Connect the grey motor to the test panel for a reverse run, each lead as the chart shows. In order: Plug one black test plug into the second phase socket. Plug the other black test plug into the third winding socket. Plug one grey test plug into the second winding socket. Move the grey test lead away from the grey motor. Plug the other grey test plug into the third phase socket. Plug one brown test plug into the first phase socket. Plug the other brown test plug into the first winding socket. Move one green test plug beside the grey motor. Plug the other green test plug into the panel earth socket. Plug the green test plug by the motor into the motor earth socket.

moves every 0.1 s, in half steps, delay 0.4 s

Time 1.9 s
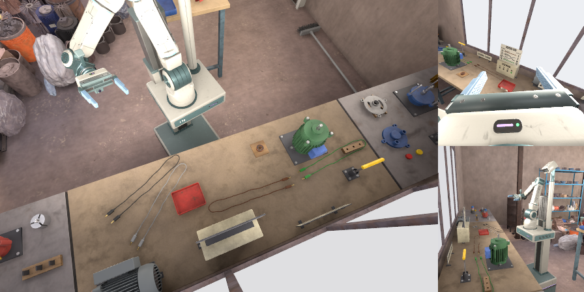C566 R404660368571507430434471430110e424610451

hold
R500496500
R500484500e500484500
R500468500e498466500
R500452500e500452500
R500444500e507450498
R500444500e507452496
R500452500e502454499
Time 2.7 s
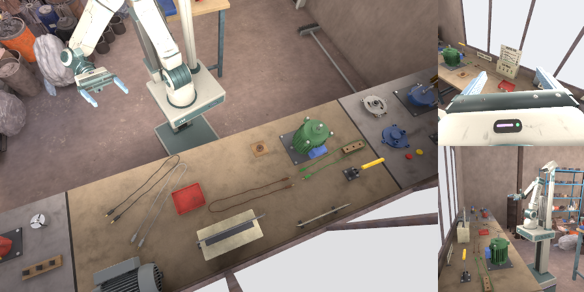C566 R404657368571507430434471430110e425609451

R500456500e500456500
R500458500e498458501
R502456500e500458500
R502458500e498458501
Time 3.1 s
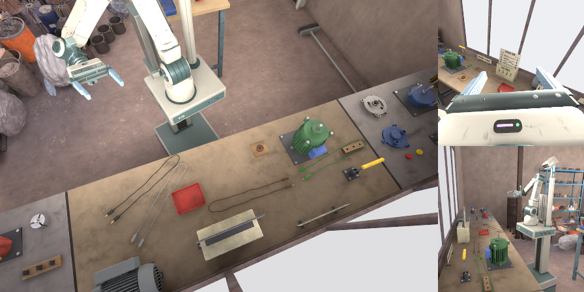C566 R404647368571507430434471430110e426599450

R500462500e495458503
R500472500e488462507
R500486500
hold
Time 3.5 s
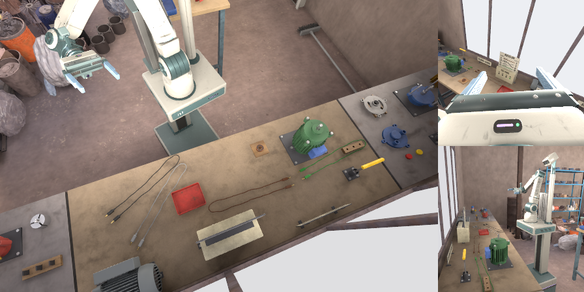C566 R404638368571507430434471430110e426591450

hold
hold
hold
B501500499
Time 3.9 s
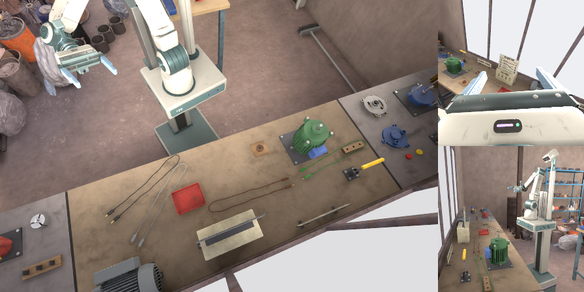C566 R404633368571507430434471430110e424583451

B509500489
B522499472
R501500496 B537498451
B546497439
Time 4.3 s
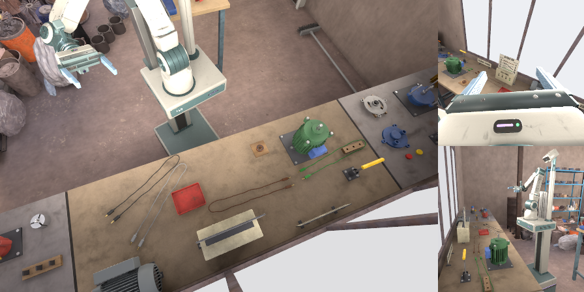C566 R404633368571507430434471430110e424584451

B549497439
B543498448
B530499464
B513500483
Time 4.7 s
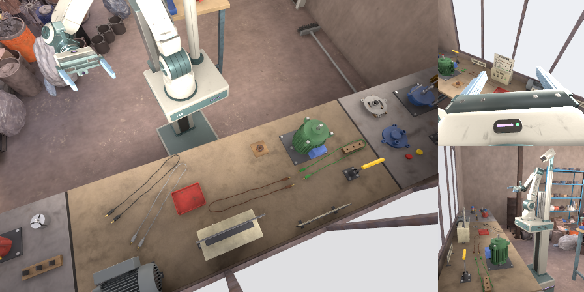C566 R402633364564507424428471437110e429584446

hold
hold
hold
R502500496
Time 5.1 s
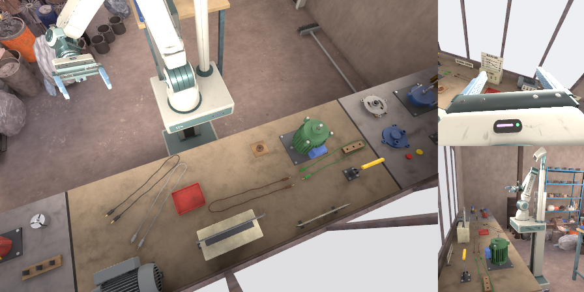C566 R400633355554507416420471447110e438584433

hold
hold
R500500494502504500460
R498502484504510500460
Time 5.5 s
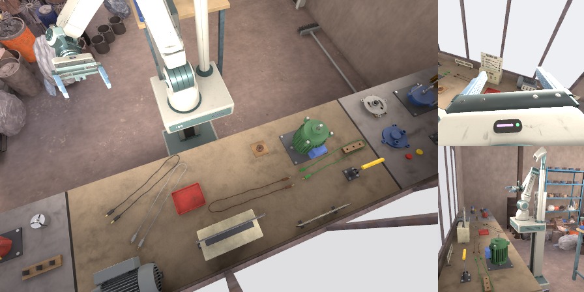C566 R399633356554507416420471447110e438584433

R499504460510518502460
R499504438512526502460
R499514420514528500472e558472375
R497526416512526498500e537486425
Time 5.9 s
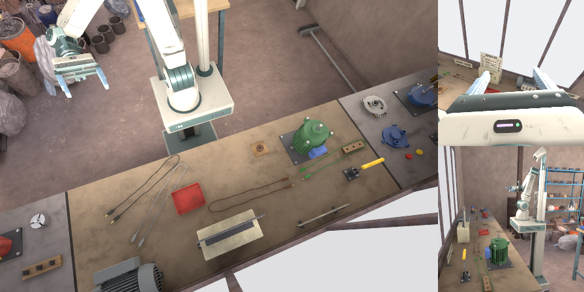C566 R399633356552508415420472448080e439583432

R493538416512526498500e516498480
R491552416512530498500e508500488
R493568406514532498500
R491580402516534498500
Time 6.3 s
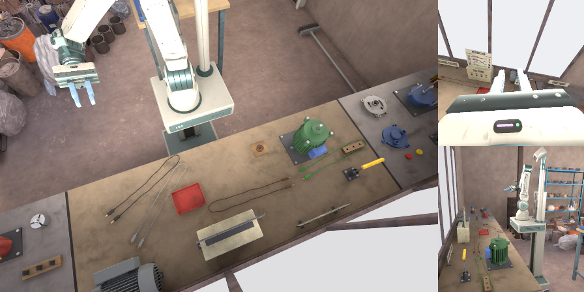C566 R399635343537516409412475460028e448578414

R487586408516534498500
R487588416516534496500
R487592418516534496500e526522366
R487594420514534494500
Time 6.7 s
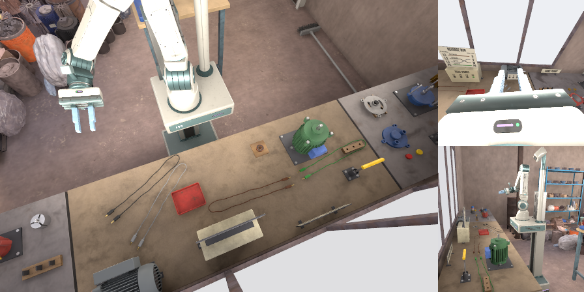C566 R398646325519523405405479476028e451578407

R489598426514534494500
R487600430514534494500
R487600432514534494500
R487600434512534492500
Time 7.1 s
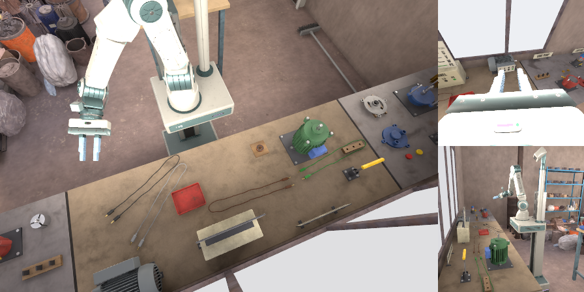C566 R395664307498534406401484497028e454580383

R489602438510534490500e542578395
R489604442510534490500e541584401
R487606444510534490500
R489608448510534490500
